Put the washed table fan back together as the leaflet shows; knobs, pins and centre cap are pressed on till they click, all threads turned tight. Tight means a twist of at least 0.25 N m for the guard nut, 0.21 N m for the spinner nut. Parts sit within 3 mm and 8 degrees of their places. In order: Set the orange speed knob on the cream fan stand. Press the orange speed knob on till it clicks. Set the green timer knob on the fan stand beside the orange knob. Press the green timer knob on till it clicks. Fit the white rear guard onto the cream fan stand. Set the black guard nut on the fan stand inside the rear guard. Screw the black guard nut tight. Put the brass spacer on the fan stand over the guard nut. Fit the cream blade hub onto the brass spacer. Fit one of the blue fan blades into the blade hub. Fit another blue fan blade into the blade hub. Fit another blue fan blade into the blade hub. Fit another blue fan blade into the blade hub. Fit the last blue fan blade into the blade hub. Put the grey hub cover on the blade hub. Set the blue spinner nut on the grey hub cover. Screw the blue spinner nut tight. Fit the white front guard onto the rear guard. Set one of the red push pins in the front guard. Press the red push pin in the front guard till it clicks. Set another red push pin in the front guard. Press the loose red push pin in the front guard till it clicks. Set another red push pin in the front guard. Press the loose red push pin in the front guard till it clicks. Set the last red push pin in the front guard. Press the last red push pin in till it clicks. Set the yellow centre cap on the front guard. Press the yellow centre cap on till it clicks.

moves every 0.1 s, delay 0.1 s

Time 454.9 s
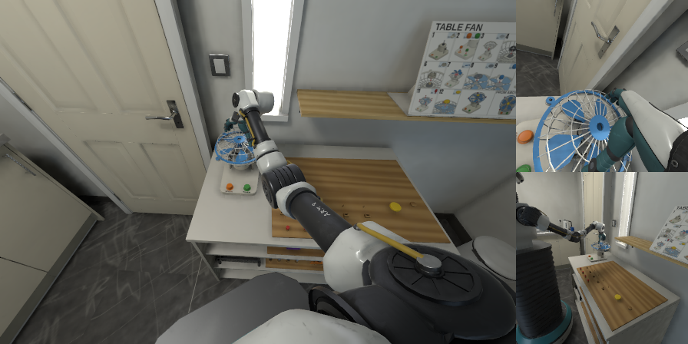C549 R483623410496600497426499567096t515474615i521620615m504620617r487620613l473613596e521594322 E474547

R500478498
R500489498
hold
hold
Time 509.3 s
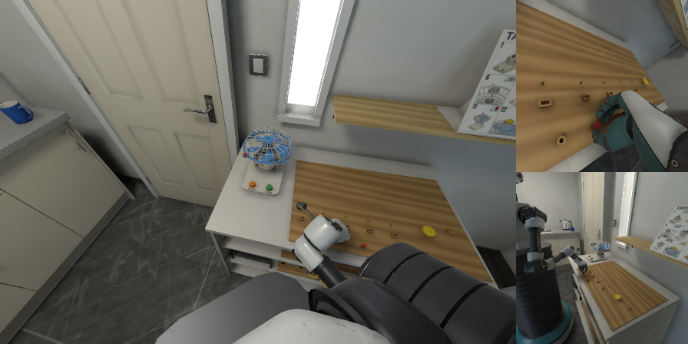C548 R568669320500600500584500553024t515527624i524566626m506566626r490540566l478539559e581624234 E474547

Rt500504500i500494500m500494500
R498498501
Ri499494500m500494500
Rt500504500i499494499m500494499
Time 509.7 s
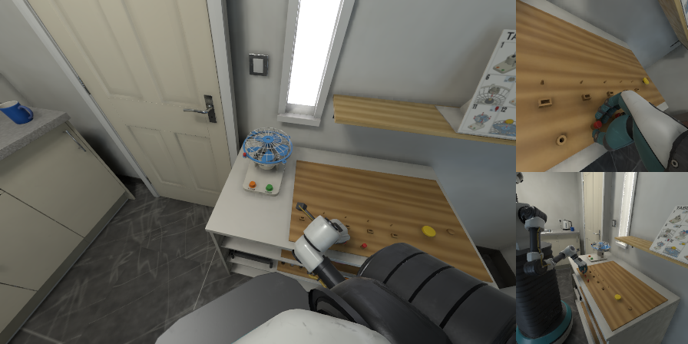C548 R568669320500600500584500553016t515531624i524561626m506561626r490540566l478539559e581624234 E474547

Ri500494500m500494500
Rt500504500i500495500m500494500
Rt500499500i500499500m500495500
Rt500502499i499498499m500499499
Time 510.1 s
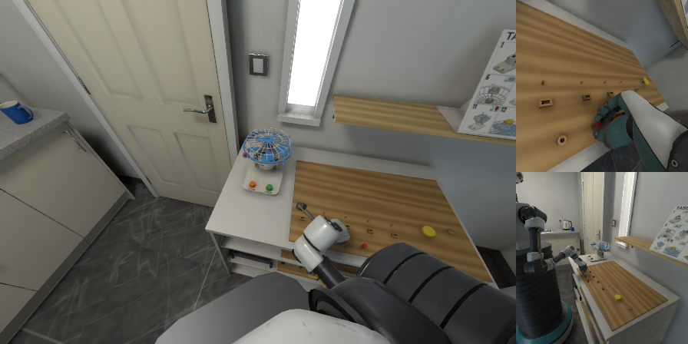C548 R568669320500600500584500553008t515533624i524556626m506555626r490540566l478539559e581624234 E474547

Rt500507498i499497499m500498498r500500498l501500499
Rr500500497l501500497
hold
Ri500496499r500500497
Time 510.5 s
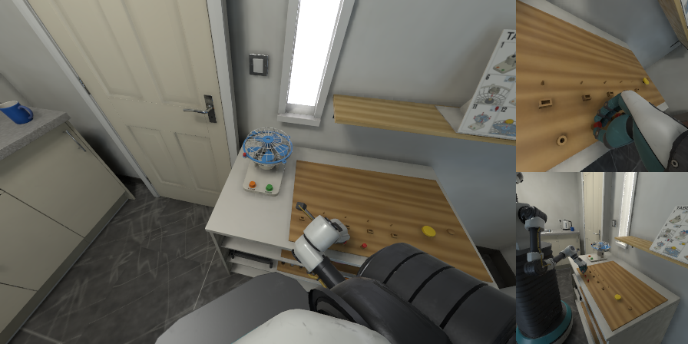C548 R568669320500600500584500553006t515534624i524556626m507555625r490540564l479539557e581624234 E474547

Rr500500497l500500498
Rm499497499l500500498
Rr500500497l500501498
Rl500501498
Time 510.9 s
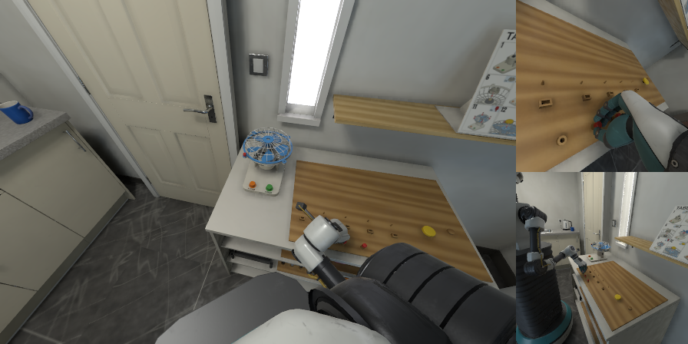C548 R568669320500600500585500553006t515534624i524555626m506555625r491540561l479539555e581624234 E474547

Rt501506498r499501498
Rt501507498i498495498m500497499l500501499
R499499502r500501499l500501499
Rr500501499
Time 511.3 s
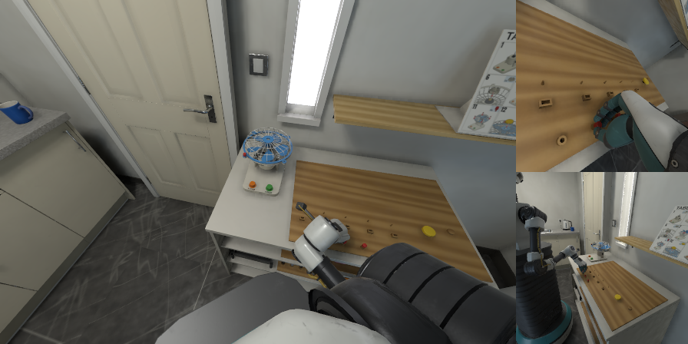C548 R568669320500600500584500553005t515534624i524555626m506554625r490541558l478541553e581624234 E474547

Rt501507498r500501499
Rt501508498r500501499l500500499
Rr500501499
Rr500501499
R498495500
R498486500r500501499l500501499
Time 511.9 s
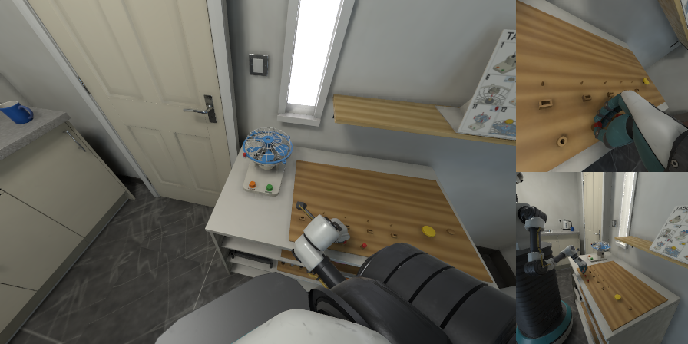C548 R568669321500600500585500553005t515534624i524555626m506553625r490543557l478541552e581624234 E474547

R498474501
R499463502
R498460512500497500500
R496463531500493500500
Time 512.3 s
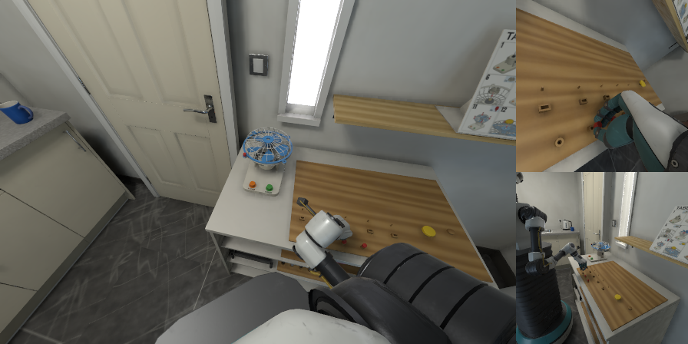C548 R568659321500600500584500554005t515534624i524555626m506554625r490543556l478542551e587622239 E474547

R495472549500489500500
R494479562500486499500
R494484566499485499500
R493486567500485500500
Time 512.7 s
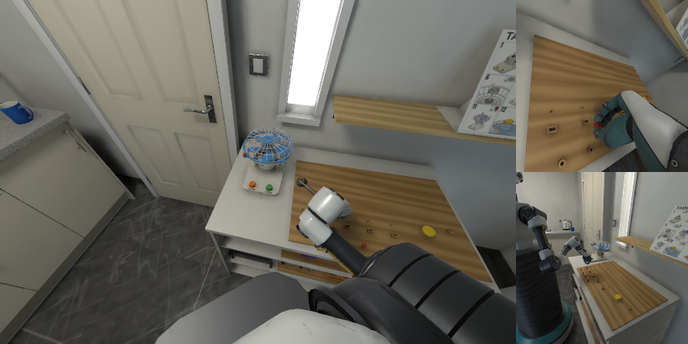C548 R567650336500600500577500563005t515534624i524555626m506554625r490543556l478542551e593620256 E474547

R493486567500485500500
R494486567501485500500
R494486567501485500500
R494486566501485500500
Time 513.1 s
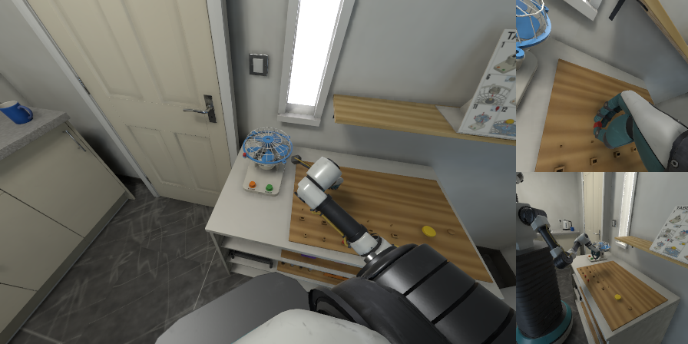C548 R565645363500600499562501579005t515534624i524555626m506554625r490543556l478542551e587619279 E474547

R492486566501484500500
R490486565501484500500
R487484565501483500500
R482482563501480500500
